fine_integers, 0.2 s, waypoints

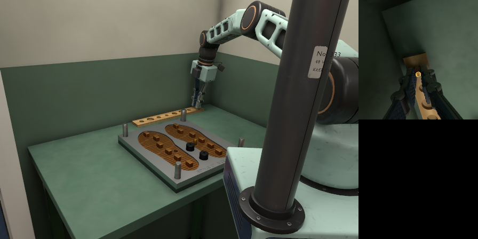R 744 169 890, 13 10 -99, -78 -60 -16, 11. Base. Camera -376 280 1284, 92 -3 -39, -1 -100 5
74398,16869,88970,-26837,13255,-1111,1078,0,0,0

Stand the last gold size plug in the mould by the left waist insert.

73860,16899,90370,-26841,13252,-1108,0,3,-2,0
